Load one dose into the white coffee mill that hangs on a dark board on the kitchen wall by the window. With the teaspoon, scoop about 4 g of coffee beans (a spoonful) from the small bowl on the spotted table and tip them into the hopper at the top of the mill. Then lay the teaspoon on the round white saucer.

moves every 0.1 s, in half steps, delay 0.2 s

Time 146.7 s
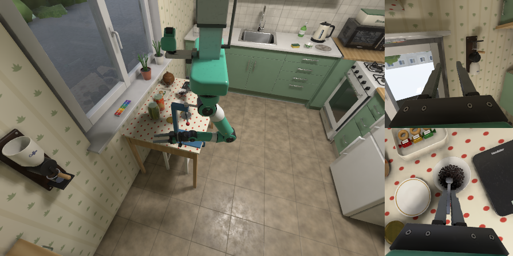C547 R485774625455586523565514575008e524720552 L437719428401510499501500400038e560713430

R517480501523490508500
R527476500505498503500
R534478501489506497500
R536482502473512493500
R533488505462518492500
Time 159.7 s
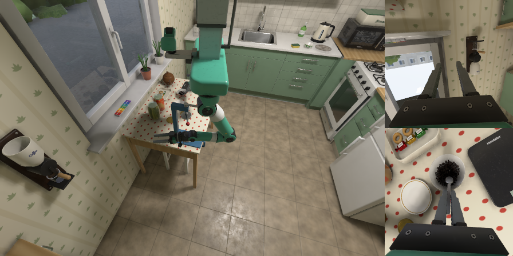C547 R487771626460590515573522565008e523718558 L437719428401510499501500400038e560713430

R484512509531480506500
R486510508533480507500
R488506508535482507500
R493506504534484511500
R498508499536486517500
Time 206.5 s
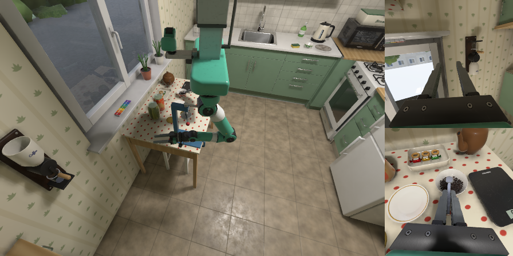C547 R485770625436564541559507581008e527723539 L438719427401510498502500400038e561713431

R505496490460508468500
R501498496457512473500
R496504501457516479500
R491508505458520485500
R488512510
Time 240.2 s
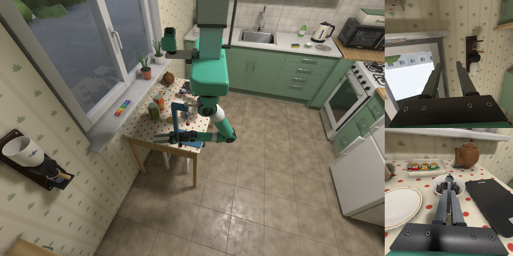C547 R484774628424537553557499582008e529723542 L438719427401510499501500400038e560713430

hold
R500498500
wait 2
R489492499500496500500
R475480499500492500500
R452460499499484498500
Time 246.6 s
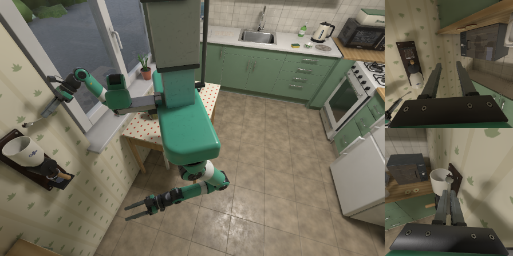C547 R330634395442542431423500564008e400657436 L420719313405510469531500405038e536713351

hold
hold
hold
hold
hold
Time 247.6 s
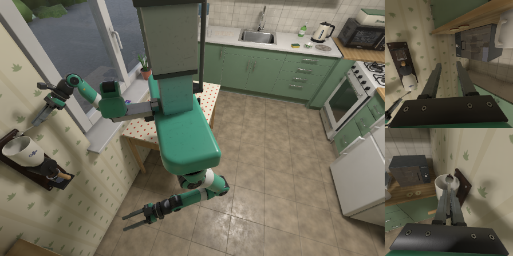C547 R328634381444542429422500562008e397657427 L420719302406510467534500406038e535713345

R478522459511498509500
R479522464520500519500
R486518475530500531500
R494514485539500541500
R500508492545500547500
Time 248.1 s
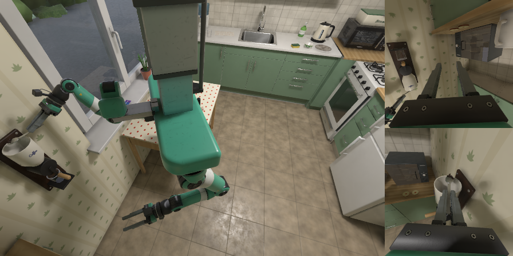C547 R324638375442543431421492561008e397657422 L420719302406510466534500406038e535713345

R503506495547500549500
R503502497542500544500
R501500498535500536500
R502498499
R503498503509500508500
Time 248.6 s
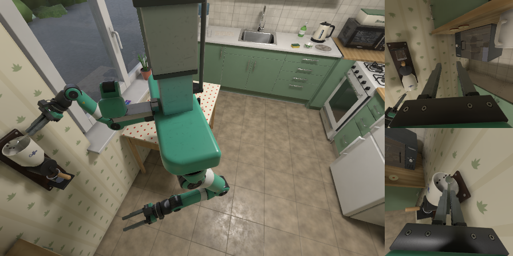C547 R324639373429542443429454554008e399663415 L420719302406510466534500406038e535713345

R505494511491500492500
R509490518477500478500
R512484526465500464500
R515482531458500456500
R518480534453500451500
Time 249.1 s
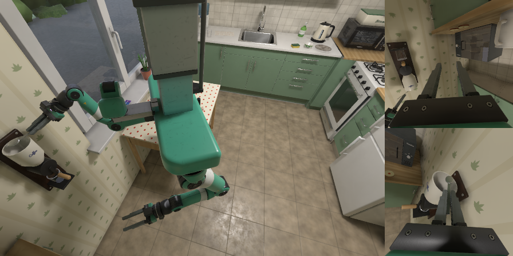C547 R325638374429541443430453554008e399664415 L420719302406510467534500406038e535713345

R518480532455500453500
R517484529461500459500
R512486521470500469500
hold
hold
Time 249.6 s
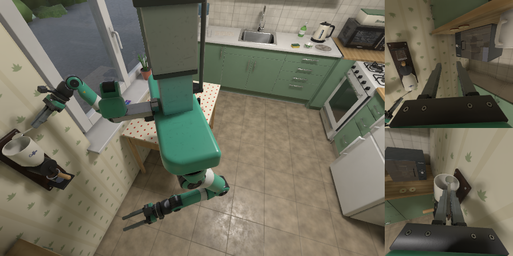C547 R328635380441543431422491562008e397658424 L420719302406510467534500406038e535713345

hold
hold
hold
B499498499
B496492496
B491483492
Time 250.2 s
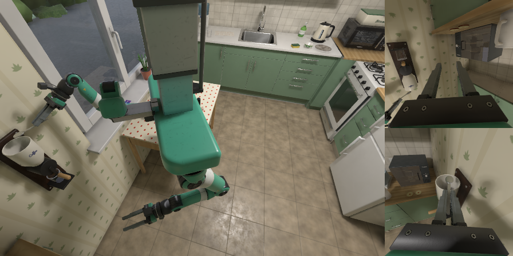C547 R329634381444542429421500562008e397657427 L420719302406510467534500406038e535713345

B486474487
R501500504499500498500 B482465482
R501500502 B478458478
B474451475
R501500502500500500500 B470445472
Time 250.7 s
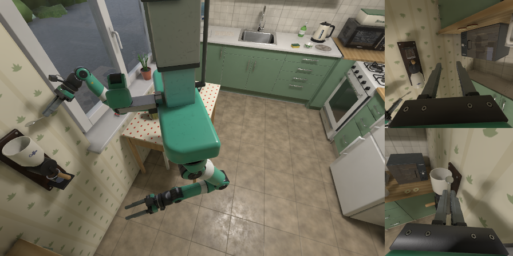C547 R332634400441542431424500565008e401657440 L420719317405510470530500405038e537713353

B467440470
B465436468
B464434467
B464433466
B464434466
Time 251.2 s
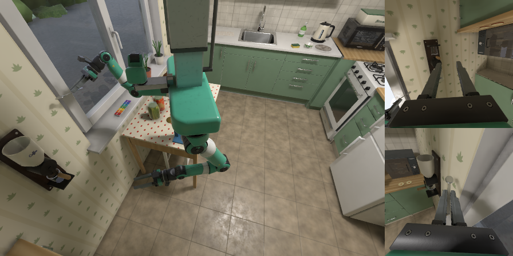C547 R343634447434542437431500572008e415657478 L423719356403510480520500402038e542713379

B465435466
B466438468
B469442470
B472447473
B475454476
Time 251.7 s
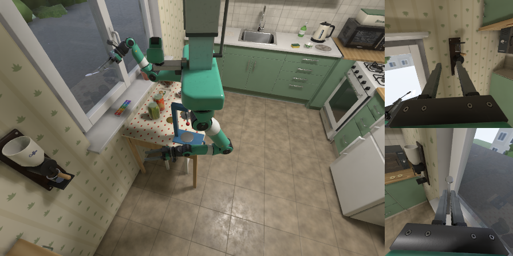C547 R359634494428542445439500579008e437657521 L429719395401510490510500400038e551713408

B479461480
B483469485
B488477489
B493487493
hold
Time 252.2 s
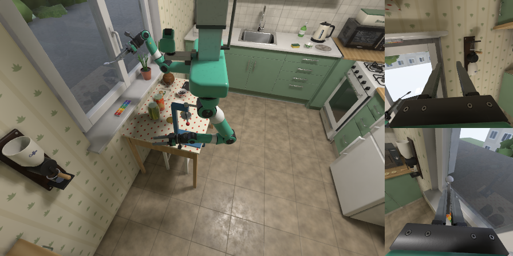C547 R376634529424542451446500584008e454657549 L437719425401510498502500400038e559713427

hold
hold
hold
hold
hold
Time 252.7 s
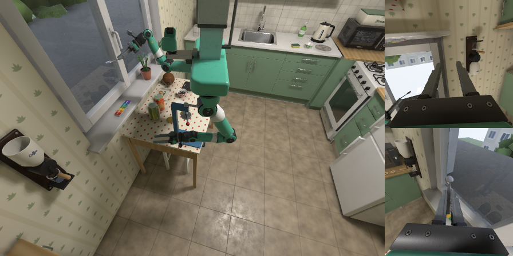C547 R377634532424542451446500584008e457657552 L438719427401510499501500400038e561713429

R505510511500502500500
R513524523499506498500
R527548544501512496500
R539568564500518494500
R557596590500524492500
R571618609502528491500
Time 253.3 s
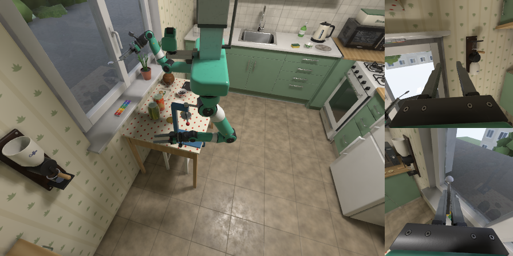C547 R380638536422543454449500586008e458660554 L438719427401510499501500400038e561713429

R588636625501532489500
R598646632501536487500
R607650634501536487500
R613650632501538487500
R618650628502538487500
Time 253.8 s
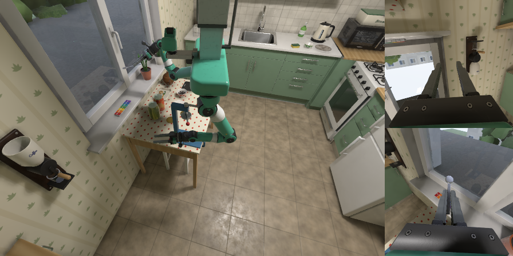C547 R392657554418547468465502593008e468680561 L438719427401510499501500400038e561713429

R623650625502538485500
R627652622502538485500
R632652618500538485500
R637652613500538485500
R642650609500538485500
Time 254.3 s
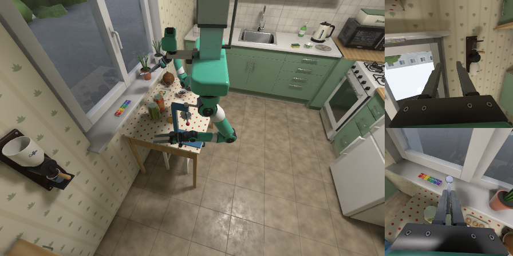C547 R416688580417554490491503600008e489702565 L438719427401510499501500400038e561713429

R644650604500538485500
R647650599500538485500
R649650592500538485500
R652650587500540485500
R657652582499540484500
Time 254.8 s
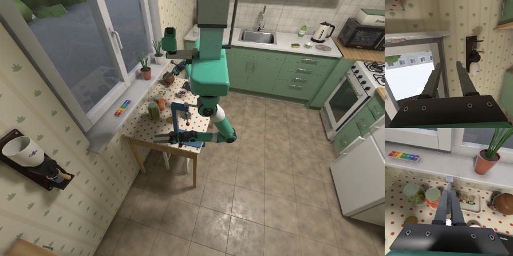C547 R442716600421561510515504599008e511716557 L438719427401510499501500400038e561713429

R658652577499540484500
R657652569499540484500
R651646563497540484500
R638632552498536486500
R619614543499532488500
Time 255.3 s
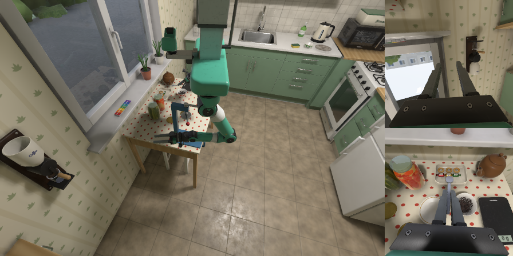C547 R471744615432568527539502592008e524722545 L438719427401510499501500400038e561713429

R591586534499524490500
R565562523500518492500
R540538516
hold
hold
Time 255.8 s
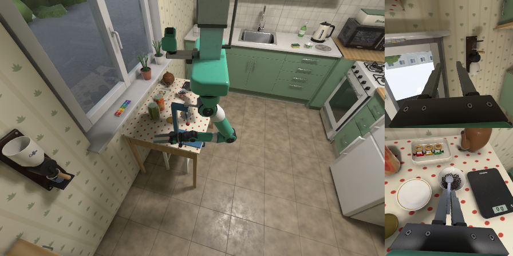C547 R490762622442572538555500584008e528723539 L438719427401510499501500400038e561713429

hold
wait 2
R496504499493504498500
R489510499486506494500
R482518497473510487500
R476524496464514483500
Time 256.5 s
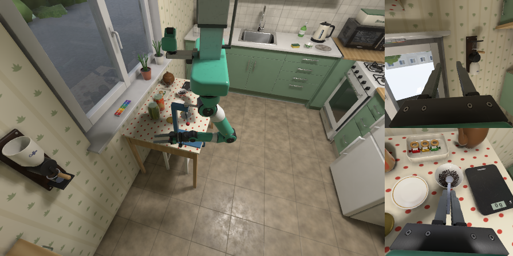C547 R492764623444573539556500583008e528723539 L438719427401510499501500400038e561713429

R476528496457516481500
R477526500456520484500
R480524504454522486500
R483520507457524489500
R484518509
